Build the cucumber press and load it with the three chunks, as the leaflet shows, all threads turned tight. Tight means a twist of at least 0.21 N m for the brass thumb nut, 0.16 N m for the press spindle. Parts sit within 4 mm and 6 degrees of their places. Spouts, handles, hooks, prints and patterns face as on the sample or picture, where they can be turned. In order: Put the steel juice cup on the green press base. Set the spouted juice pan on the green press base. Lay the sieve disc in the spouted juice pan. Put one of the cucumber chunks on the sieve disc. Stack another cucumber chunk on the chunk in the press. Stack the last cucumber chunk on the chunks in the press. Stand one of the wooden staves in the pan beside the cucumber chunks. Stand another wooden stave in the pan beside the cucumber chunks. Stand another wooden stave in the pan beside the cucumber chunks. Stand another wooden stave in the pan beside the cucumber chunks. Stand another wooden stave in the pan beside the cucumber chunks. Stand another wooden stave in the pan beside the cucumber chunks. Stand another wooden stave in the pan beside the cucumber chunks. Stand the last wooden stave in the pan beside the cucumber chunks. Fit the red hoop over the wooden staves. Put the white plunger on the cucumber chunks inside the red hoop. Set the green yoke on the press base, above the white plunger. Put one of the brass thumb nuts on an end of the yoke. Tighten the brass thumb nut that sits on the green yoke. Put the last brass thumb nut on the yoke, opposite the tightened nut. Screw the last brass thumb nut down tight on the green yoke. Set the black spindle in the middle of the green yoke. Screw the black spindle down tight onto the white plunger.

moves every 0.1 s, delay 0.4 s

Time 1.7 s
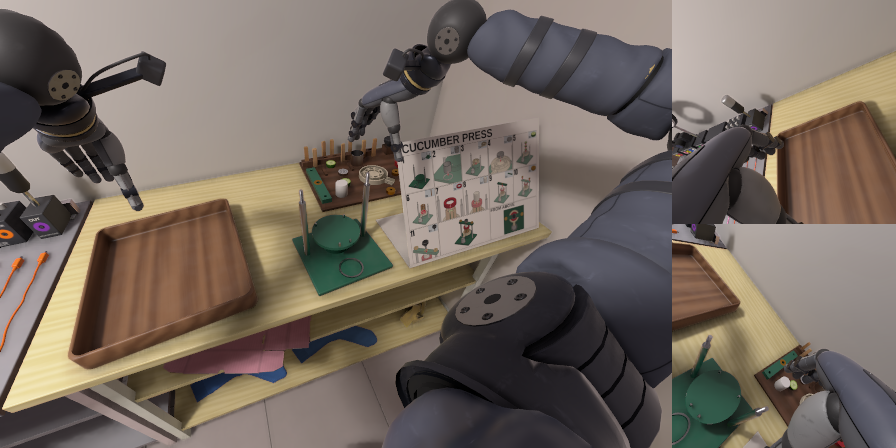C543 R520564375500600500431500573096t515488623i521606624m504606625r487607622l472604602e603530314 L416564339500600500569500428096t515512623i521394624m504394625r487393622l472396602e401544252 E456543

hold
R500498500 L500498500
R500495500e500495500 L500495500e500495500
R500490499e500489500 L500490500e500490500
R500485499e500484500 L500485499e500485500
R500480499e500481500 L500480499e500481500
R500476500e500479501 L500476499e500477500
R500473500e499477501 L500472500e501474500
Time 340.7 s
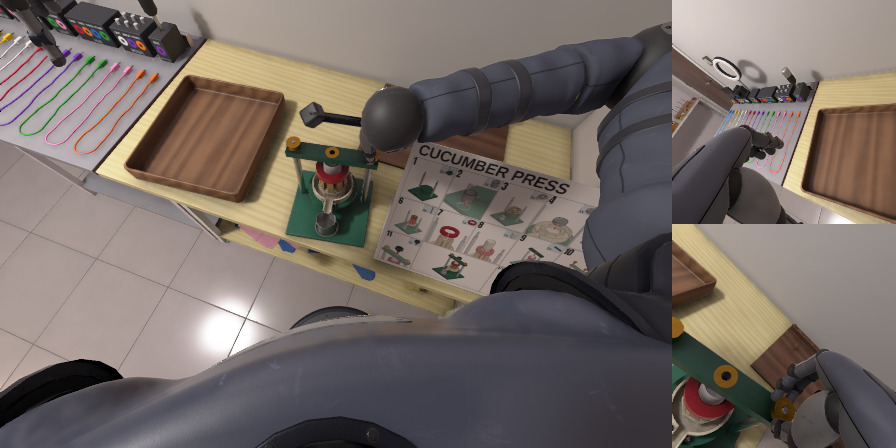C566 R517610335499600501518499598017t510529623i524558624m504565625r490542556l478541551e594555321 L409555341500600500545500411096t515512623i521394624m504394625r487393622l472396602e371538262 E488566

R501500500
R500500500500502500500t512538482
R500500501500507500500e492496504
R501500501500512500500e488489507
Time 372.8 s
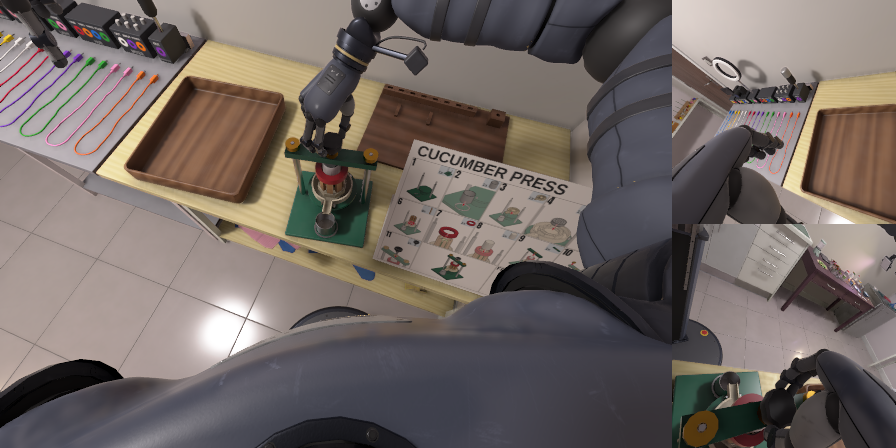C566 R498605338501600500413501451039t515519624i524573625m506573625r490541557l479540552e591546323 L409555341500600500545500411096t515512623i521394624m504394625r487393622l472396602e370539262 E488566

R500500500500533500500e500478497
R499501500500532500500
R500500499500532500500
R500501500500535499500
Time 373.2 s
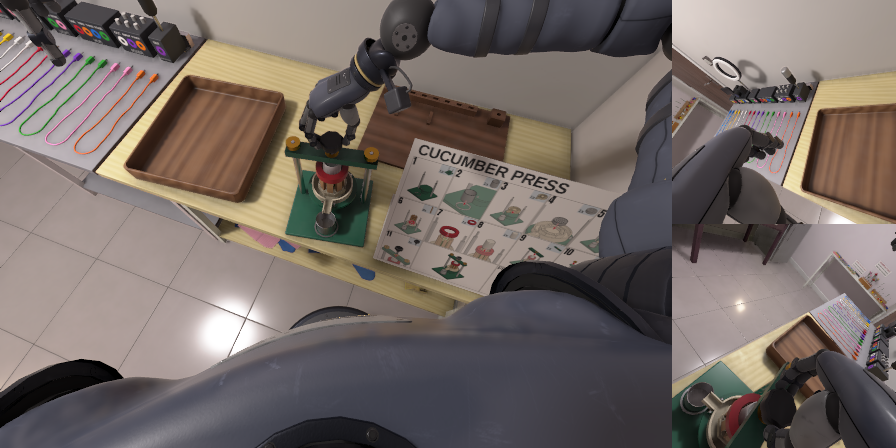C566 R498605338500600500400500505039t515519624i524573625m506573625r490542557l478541551e597538319 L409555341500600500545500411096t515512623i521394624m504394625r487393622l472396602e371538262 E488566

R499501500500541500500
R500500500500546500500e474505514
R500500501500551500500
R499501501500555499500e451503521
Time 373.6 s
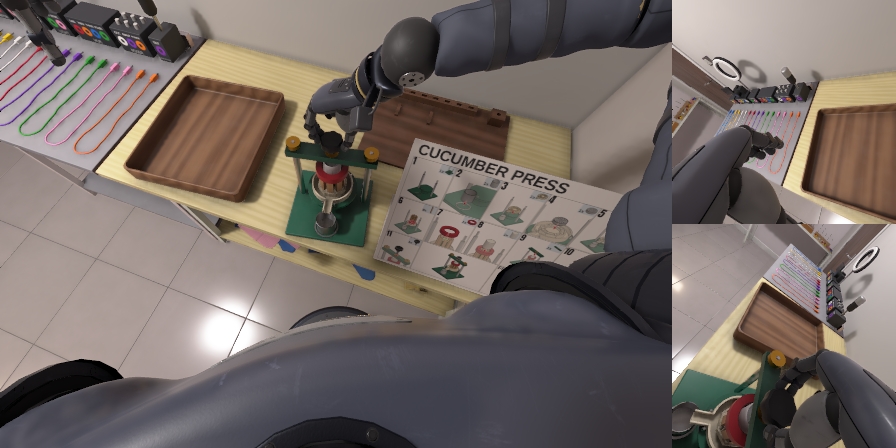C566 R499605338500600500417500555039t515520624i524574625m506574625r490542556l478542551e596534319 L409555341500600500545500411096t515512623i521394624m504394625r487393622l472396602e371538262 E488566

R500500501500558499500
R500501501500558499500e443507515
R500501500500558499500e443492509
R500500500499552499500e450478503
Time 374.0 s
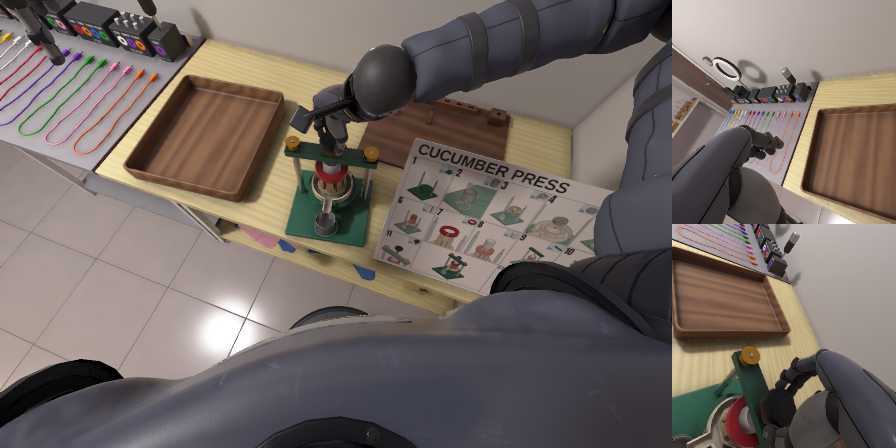C566 R498604338499600500470500595039t515519624i524574625m506574625r490542556l478542551e582536326 L409554341500600500545500411096t515512623i521394624m504394625r487393622l472396602e371537262 E488566

R500500500500532499500e469483500
R500500500500513499500t504522495r500501500
hold
hold
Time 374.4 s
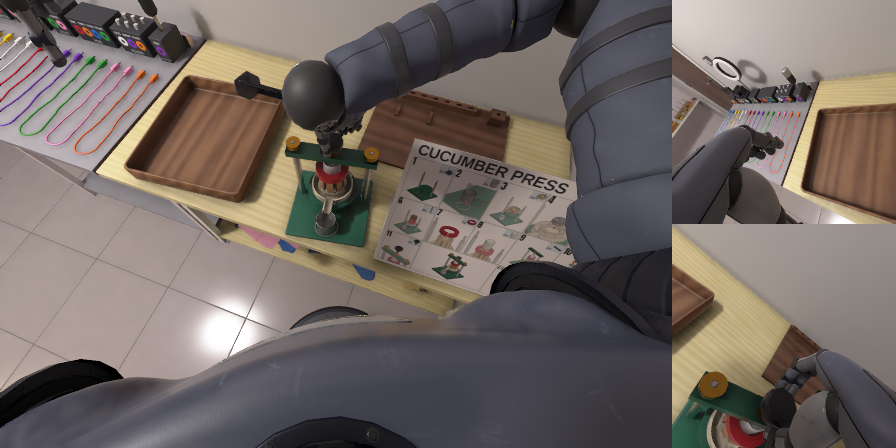C566 R498605338499600501550500587039t515519624i524574625m506573625r490542556l478542551e560533330 L409555341500600500545500411096t515512623i521394624m504394625r487393622l472396602e371538262 E488566

R500500501499499500500t503516497i499493499m500494498
R500500501499498500500t500505500i500498500m500498500
R500500501500498500500t499499500i500501500m500501500
R500500501500494500500t499498500i500502500m500503500
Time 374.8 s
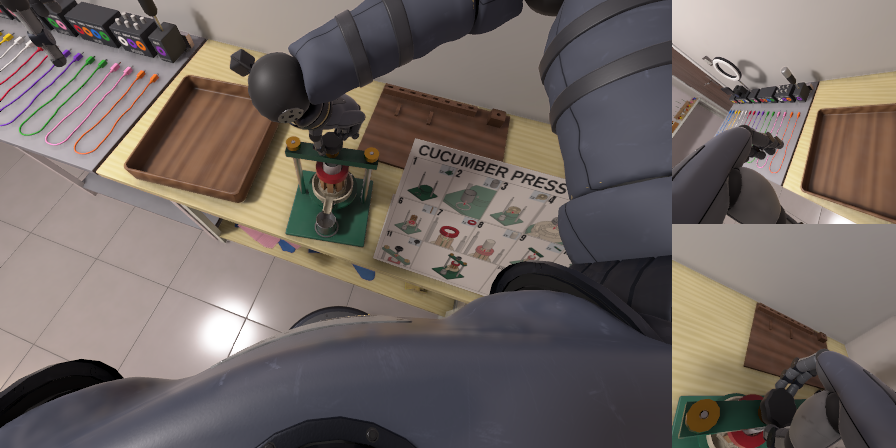C566 R498605338500600501565499576039t516519624i524574625m506573625r490543556l478542551e556532330 L409555341500600500545500411096t515512623i521394624m504394625r487393622l472396602e371538262 E488566

R500500500499475499500t499497500i500504500m500504500e517493498
R501500500499456499500t500496500i500505500m500505500r500499500e532488495
R501500499500446500500r500500503l500499501
R501500499500444501500r500499504l501498505e551493488
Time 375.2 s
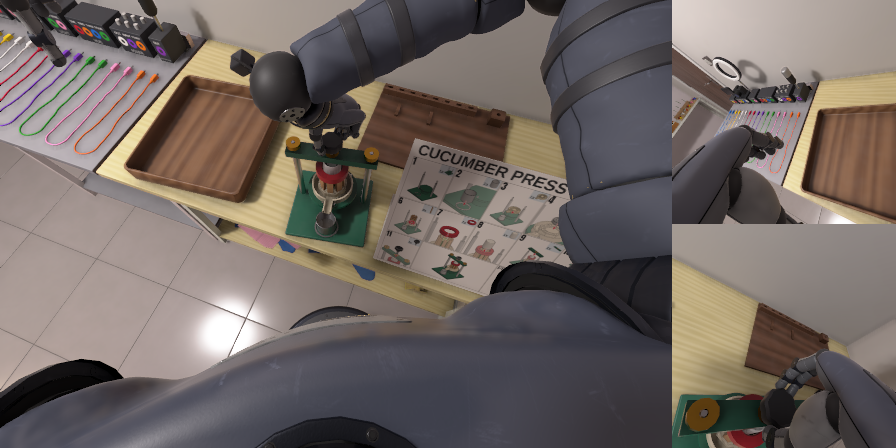C566 R498605339500600501563500578042t516517625i524575625m506574625r490543556l478542551e557532330 L409555341500600500545500411096t515512623i521394624m504394625r487393622l472396602e371538262 E488566

R501500499500443501500r500497505l500498504
R500499500500444500500r500498506l501499506e551497482
R499500500500446500500
R499500500500449500500r500501503l501499504e526488485
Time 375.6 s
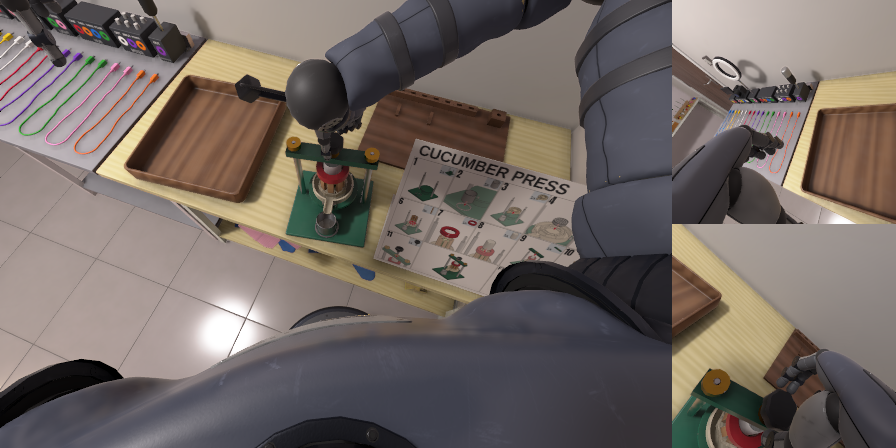C566 R499605339501600500515500599051t515514625i524579625m506579625r490542557l478542551e569528328 L409555341500600500545500411096t515512623i521394624m504394625r487393622l472396602e371538262 E488566

R500500499499458501500r500500502l500500502e511479488
R500498500500469501500l500500501
R500499501500475501500
R500500501500477501500
